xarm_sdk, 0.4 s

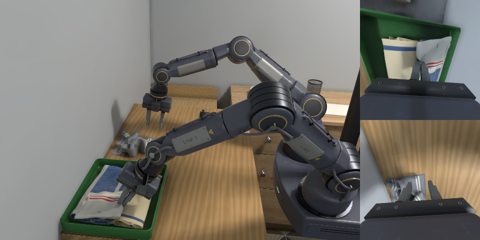R 660 -192 75, 14 0 -99, -99 1 -14, 42. L 667 257 47, 53 -1 -85, 85 -1 53, 3. Base. Camera 418 987 706, 10 -88 -46, -99 -13 2
right.set_servo_cartesian([660.4, -191.9, 74.8, -172.2, 0.1, -90.4])
right.set_gripper_position(327)
left.set_servo_cartesian([666.9, 257.3, 46.8, 148.3, 0.1, 89.4])
left.set_gripper_position(26)
base.move(0.0, 0.0, 0.0)

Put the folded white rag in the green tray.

left.set_servo_cartesian([666.8, 257.6, 46.8, 148.3, 0.1, 89.4])
left.set_gripper_position(157)
base.move(0.0, -0.2, 0.0)
